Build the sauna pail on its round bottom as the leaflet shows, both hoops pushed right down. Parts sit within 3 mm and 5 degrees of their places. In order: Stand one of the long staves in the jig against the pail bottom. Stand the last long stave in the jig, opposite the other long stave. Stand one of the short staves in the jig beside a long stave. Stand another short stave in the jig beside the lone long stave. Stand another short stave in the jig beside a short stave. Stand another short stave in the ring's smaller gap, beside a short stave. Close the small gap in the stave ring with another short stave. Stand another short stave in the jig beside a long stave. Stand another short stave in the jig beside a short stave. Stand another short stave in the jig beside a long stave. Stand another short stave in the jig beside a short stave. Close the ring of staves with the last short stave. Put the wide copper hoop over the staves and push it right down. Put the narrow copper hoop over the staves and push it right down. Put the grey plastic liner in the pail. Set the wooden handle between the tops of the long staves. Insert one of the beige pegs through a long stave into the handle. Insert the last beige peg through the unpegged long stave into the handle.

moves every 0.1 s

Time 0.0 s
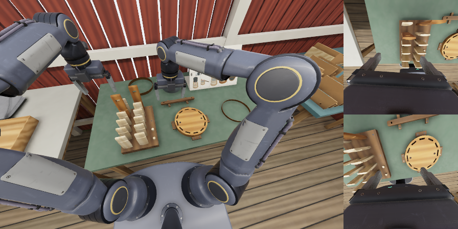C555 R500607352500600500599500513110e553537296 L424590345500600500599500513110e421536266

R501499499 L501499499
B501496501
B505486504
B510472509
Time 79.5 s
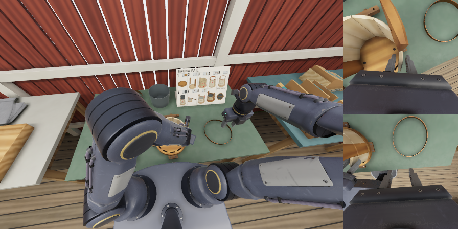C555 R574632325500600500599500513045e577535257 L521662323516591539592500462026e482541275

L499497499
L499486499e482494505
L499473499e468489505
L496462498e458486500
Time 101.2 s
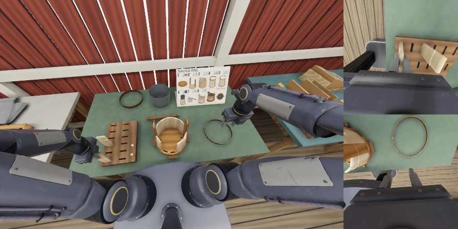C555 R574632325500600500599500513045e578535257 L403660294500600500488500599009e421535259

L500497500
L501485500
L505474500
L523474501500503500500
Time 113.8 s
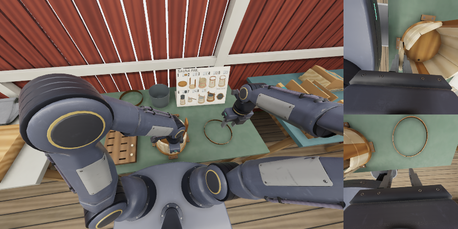C555 R574632325500600500599500513045e578535257 L503655305500600500487500599009e464536277

L498507509
L499507503
L499507500
L499506499
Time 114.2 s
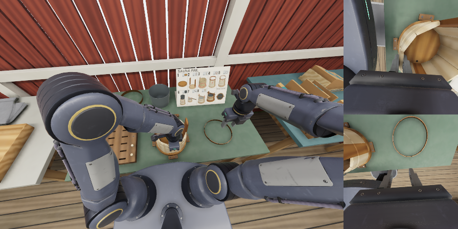C555 R574632325500600500599500513045e578535257 L503659308500600500487500599009e466537280

L499503499
hold
hold
L500504499
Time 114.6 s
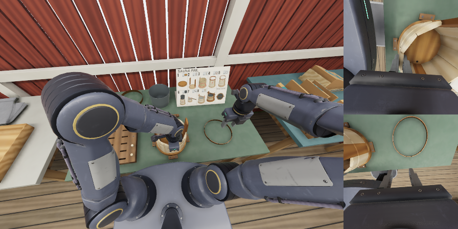C555 R574632325500600500599500513045e578535257 L503660308500600500487500599009e466538281

L499508499500500500517
L499506499
L499502499
hold
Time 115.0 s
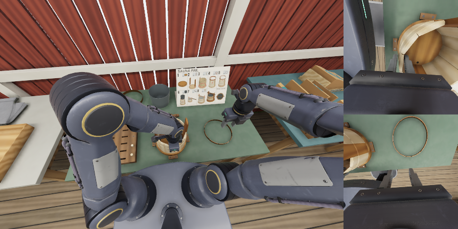C555 R574632325500600500599500513045e578535257 L503663308500600500487500599026e468539282

hold
hold
L499497499
L499486500
L498473501500500500514
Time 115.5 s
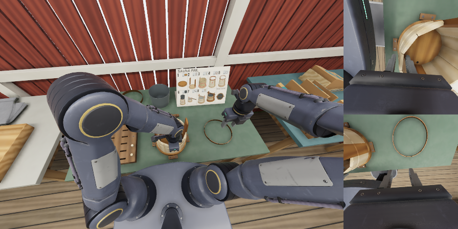C555 R574632325500600500599500513045e577535257 L503660308500600500487500599026e466538281

L494461505
L488454511
L483450517500499500500
L479447521
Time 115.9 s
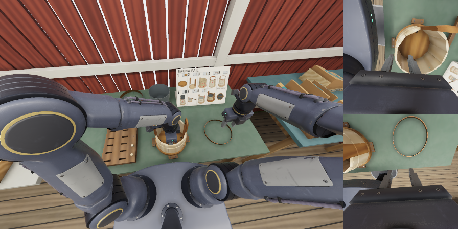C555 R574632325500600500599500513045e578535257 L498641313501600500487500599040e453533273

L478446522500499500500
L477447523
L473455528500499501500
L467467534
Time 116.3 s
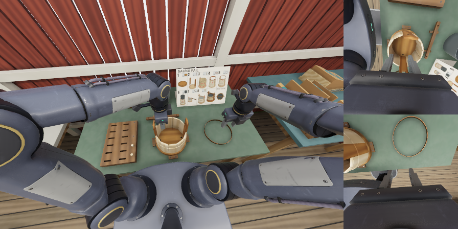C555 R574632325500600500599500513045e578535257 L488619324501600500485500599040e442531267

L463492539500499500500
L460515542500498500500
L460531542
L463536540
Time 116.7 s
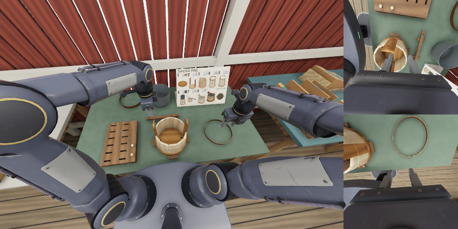C555 R574632325500600500599500513045e578535257 L472622342501600499484501599040e442534276

L462539540
L463539539501499501500
L464539538
L464539538501499500500
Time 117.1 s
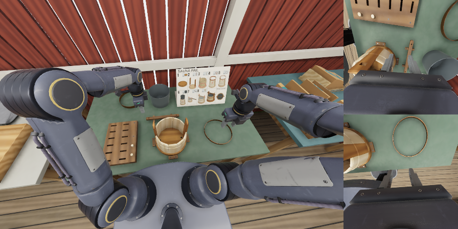C555 R574632325500600500599500513045e578535256 L456639359500600499483501598040e442542293

L463539539
L463539540501499500500e487535541
L464538539
L463540539501499500500
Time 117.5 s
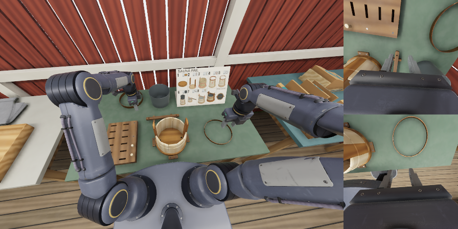C555 R574632325500600500599500513045e578535256 L440656376500600499481501598040e438556310

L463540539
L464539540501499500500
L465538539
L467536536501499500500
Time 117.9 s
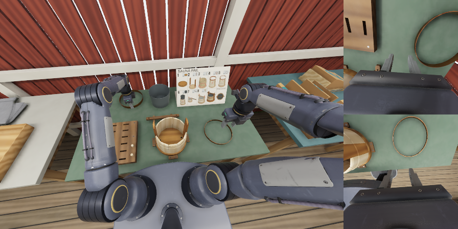C555 R574632325500600500599500513045e578535256 L424673394500600499480501598040e432579324

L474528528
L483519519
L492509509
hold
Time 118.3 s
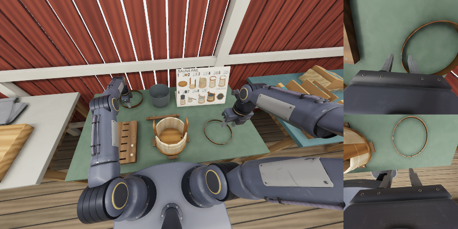C555 R574632324500600500599500513045e578535256 L416682402500600499480501598040e429598329

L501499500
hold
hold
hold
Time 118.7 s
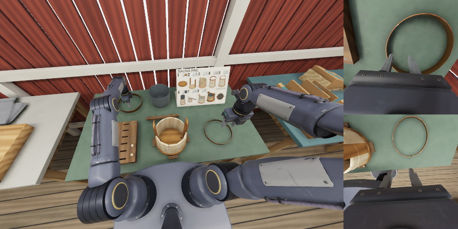C555 R574632325500600500599500513045e578535256 L416682403500600500480500598040e429598329

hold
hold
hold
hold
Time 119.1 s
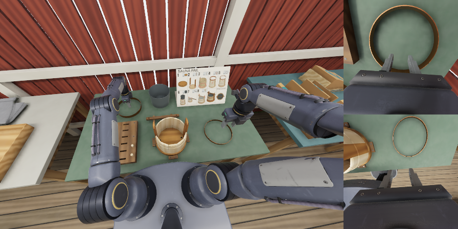C555 R574632325500600500599500513045e578535256 L416682403500600500480500598040e429598329

hold
L500499489
L500499478
L500498468
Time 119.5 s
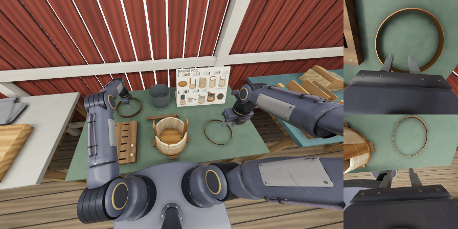C555 R574632325500600500599500513045e578535256 L416682397500600500480500598040e428591328

L501499463
L501499468
L501499476
L500499487
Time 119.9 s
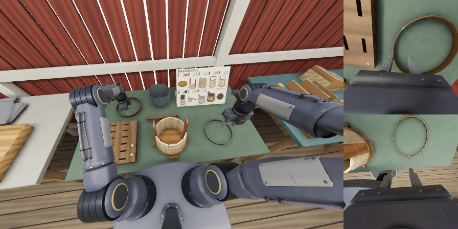C555 R574632325500600500599500513045e578535256 L417682385500600500480500598040e427578322

hold
hold
hold
hold
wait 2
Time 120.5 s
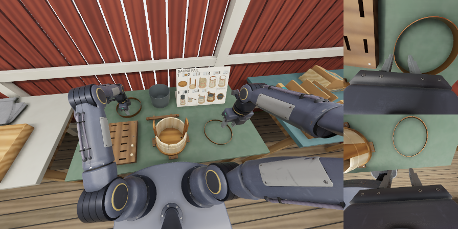C555 R574632325500600500599500513045e578535256 L417682385500600500480500598040e427577322

L500499493
L500499487
L500499485
L500499487
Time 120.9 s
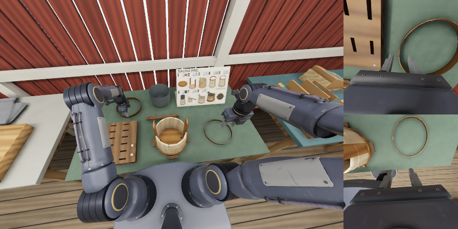C555 R574632325500600500599500513045e578535256 L417682380500600500480500598040e426574320

L500499492
hold
hold
hold
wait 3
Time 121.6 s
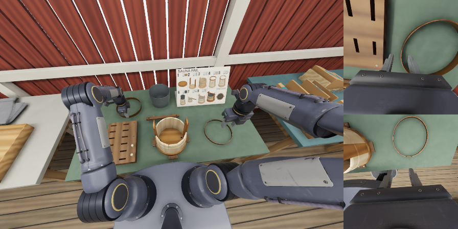C555 R574632325500600500599500513045e578535256 L417682379500600500480500598040e426573319

L500508499
L500516499
L500519499
L500516498500500500460
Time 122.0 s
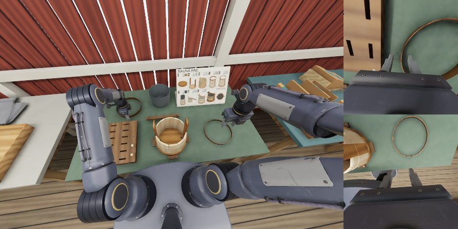C555 R574632325500600500599500513045e578535256 L417689379500600500480500598040e426576321

L500509498
hold
hold
hold
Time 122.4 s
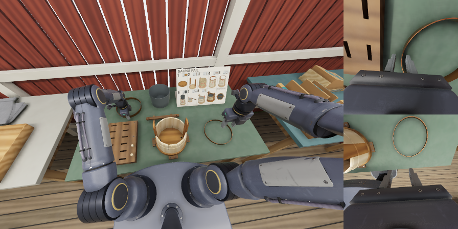C555 R574632325500600500599500513045e578535256 L417690378500600500480500598020e426578322

hold
hold
hold
R498500500500500501500 L501497499
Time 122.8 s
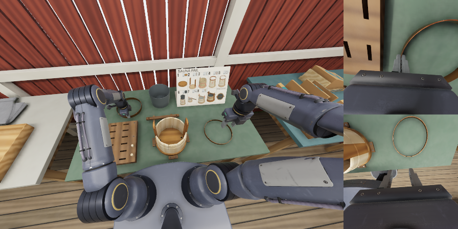C555 R574632325500600500599500513045e578535256 L417690378500600500479500598001e426578322

R487502506500501508500 L503487497
R474505512500502516500 L506474495
R460509518500503525500 L515464488
R449510524500504532500 L525458479
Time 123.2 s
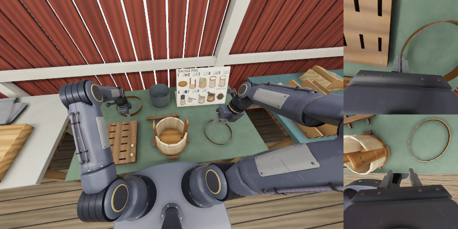C555 R560635331471596499595528509045e577534264 L422679374500600500480500598001e428570318

R445510528501505534500 L531458474e513460473
R444510529501506535500 L533458473e513462471
R443511530501506537500 L534457472e514463468
R446513529501505537500 L534458472e513467467
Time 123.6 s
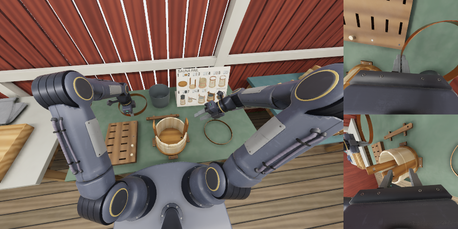C555 R536640344427569504569573503045e576538287 L436661363500600500480500598001e434552305

R447518529501505538500 L534458471
R449521528501505537500 L534458471
R452522526501506535500 L534458471
R457522524501506533500 L534458471
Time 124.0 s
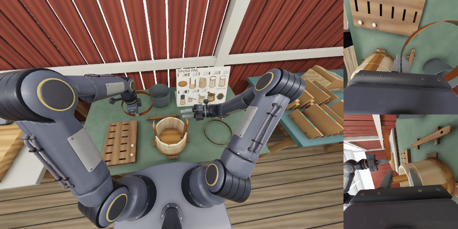C555 R514649356403522510522597500045e582561318 L451643350500600500480500598001e438540289

R469517518501504526500 L533459472
R479512512500503518500 L533459471
R489505505500502509500 L536462469
R495501501 L540468467
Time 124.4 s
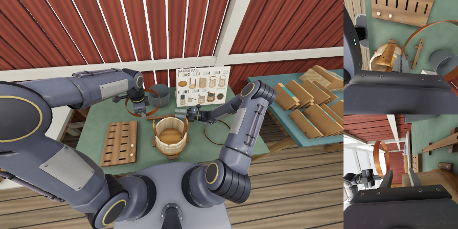C555 R507654361401500513500600500045e585582330 L466626337500600500479500598001e439534274

R499499499 L544478464
L546488461
L548498460
L549505459
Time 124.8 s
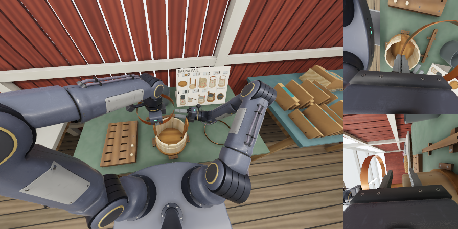C555 R507654361401500513500600500045e585582331 L487623321500600500479500598001e441531266

L547508460
L543507463
L535506470
L523504480
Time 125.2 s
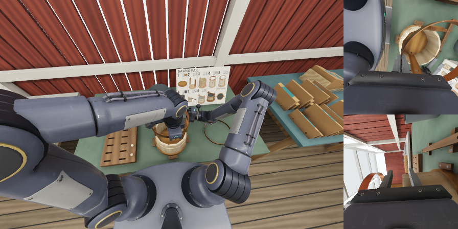C555 R507654361401500513500600500045e584582331 L503626307500600500480500598001e448531264

L511501490
hold
hold
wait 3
L498499500
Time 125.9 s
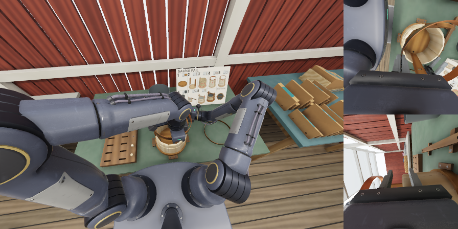C555 R507654361401500513500600500045e584582331 L505626305500600499480501598001e450531264

R498499499
hold
hold
hold
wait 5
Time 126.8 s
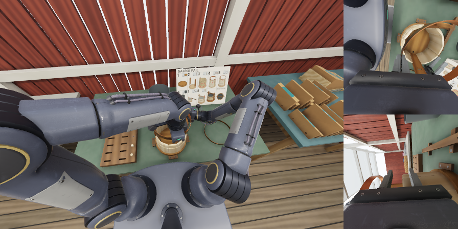C555 R506654361401500513500600500045e584582331 L505626306500600499480501598001e450531264

L497505498503500501500
L496511498504500501500
L497513498503500500500
R500500499 L498514499
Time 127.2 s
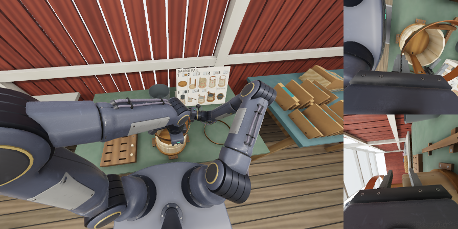C555 R506654361401500513500600500045e584582331 L504631305500600503480497598001e451531264

L498519499
L499525499
L500531499
L500533499
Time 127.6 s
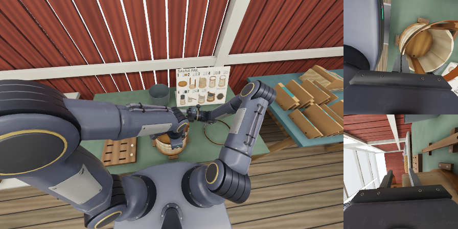C555 R506654361401500513500600500045e584582331 L504644305500600502480498598001e456532268

L499527499
L499519499
L499515499
L499512500
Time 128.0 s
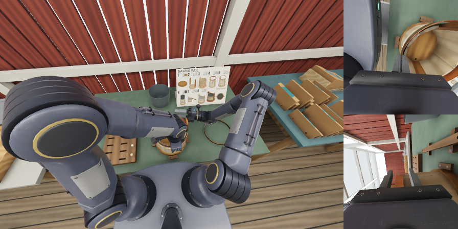C555 R506654361401500513500600500045e584582331 L504653305500600502480498598001e463534273

L499506500
L499501499
hold
hold
R499499499
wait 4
R494499496 L499499499
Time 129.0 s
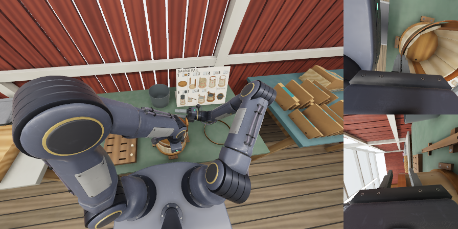C555 R506654361401500513500600500045e584582331 L504654305500600502480497598001e464535274

R488499493
R486500492
R488500492500500501500
R492499494
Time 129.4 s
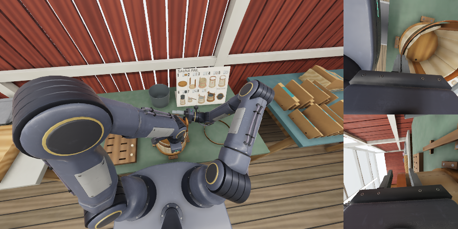C555 R502654359401500513499600500045e583582332 L504654305500600502480497598001e464535274

R495499495
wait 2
R499499499500500500460
R499499499500500500460
R499499499500500500460
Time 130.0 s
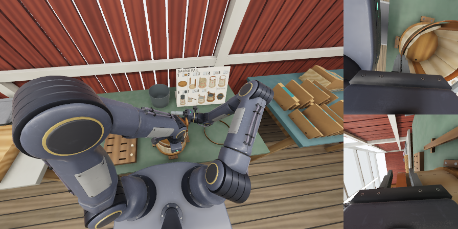C555 R500654358401499513499600500045e583582332 L504654305500600502480497598001e464535274

hold
hold
R499500499501500500466
hold
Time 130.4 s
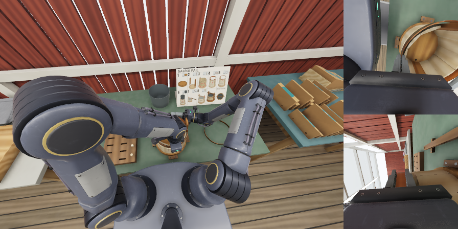C555 R500654358401499513499600500024e583583332 L504654305499600502480497598001e464535274

hold
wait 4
L499499499500500500521
hold
hold
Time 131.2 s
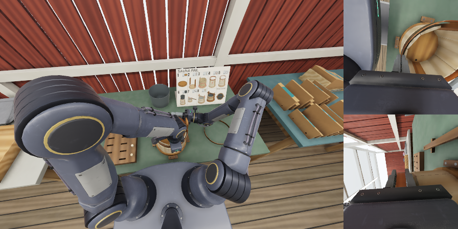C555 R500654358401499513499600500024e583583332 L504654305499600502480498598001e464535274

hold
hold
R499498499499500500500
hold
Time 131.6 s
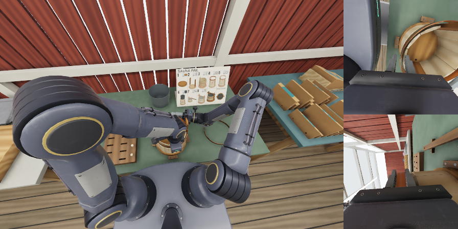C555 R500654358401499513500600501024e583583332 L504654305499600502480498598022e464535274

hold
L499492499
L499479499
R499502499 L493467500500504500500
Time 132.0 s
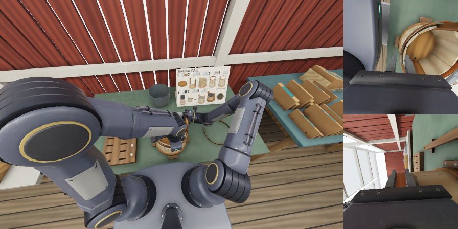C555 R500654358401499513499600501024e583582332 L503648305499600502480498598022e461534272

R499508499 L483461503500511500500
R500512499 L470459506500520500523
R500512500 L458461507499529500500
R499512500 L449465509499536500500
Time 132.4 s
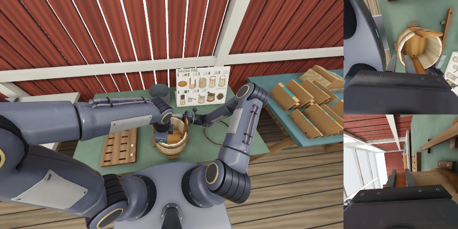C555 R500660358401499513499600501024e583587333 L489631308501600502515498599025e442531264

R499511499 L444471510500538501500
R500513499 L440481511500539501500
R500516499 L436493512499540501500
R499520499 L435506512499539501500
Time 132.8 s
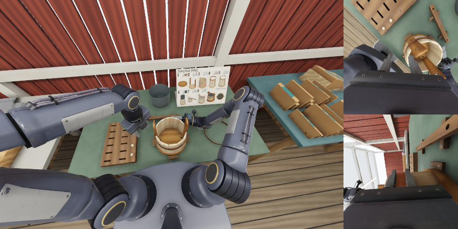C555 R500666358401499513499600501024e583593336 L463625314502600501567498574045e426533254

R500522499e495519507 L436517512500537501500
R500521499 L438522512500536502500
R500519499 L439523512500535502500
R500515499499500500527 L446521510500530501500
